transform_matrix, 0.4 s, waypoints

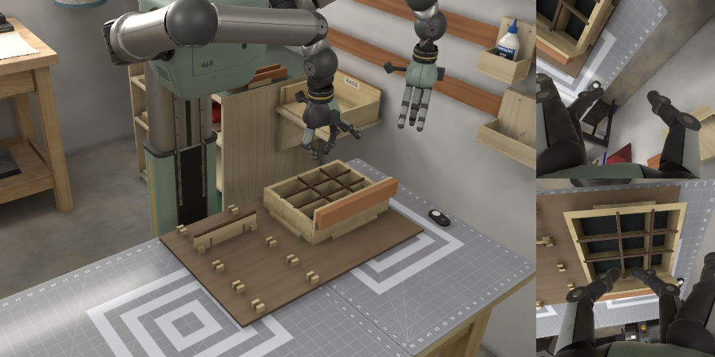R 465 61 183, 1 11 -99, 1 99 11, 15, tips 0 -17 145, 23 102 129, 0 16 146, -23 102 129. L 515 341 230, 0 1 -100, -55 84 0, 63, tips 0 42 145, 23 -100 131, 0 -39 147, -23 -103 129. Base. Camera 1341 -826 890, -65 54 -54, 62 79 4
right matrix: -1.000 0.012 0.010 0.465 0.014 0.993 0.114 0.061 -0.009 0.115 -0.993 0.183; gripper: 0.015; thumb: 0.000 -0.017 0.145; index: 0.023 0.102 0.129; middle: 0.000 0.016 0.146; ring: -0.023 0.102 0.129
left matrix: -0.835 -0.550 0.001 0.515 -0.550 0.835 0.006 0.341 -0.004 0.004 -1.000 0.230; gripper: 0.063; thumb: 0.000 0.042 0.145; index: 0.023 -0.100 0.131; middle: 0.000 -0.039 0.147; ring: -0.023 -0.103 0.129
base: 0.000 0.000 0.000

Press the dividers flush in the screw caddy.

done
